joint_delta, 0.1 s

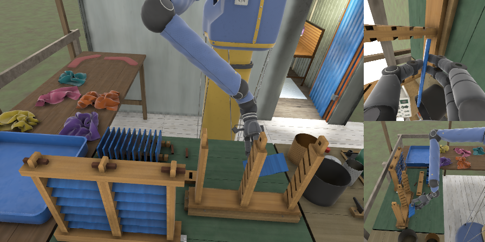R joints 84 22 -131 108 -14 -65 -38, 798 1 951, 79 14 -60, -61 0 -80, 2, tips 0 -12 175, 15 14 178, -15 11 177. Torso joints 928. Base. Camera 1442 -305 1613, -81 -2 -59, -5 100 4

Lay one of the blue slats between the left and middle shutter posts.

R472500546487429473516498t500518492i500482492m500483492 B500500500
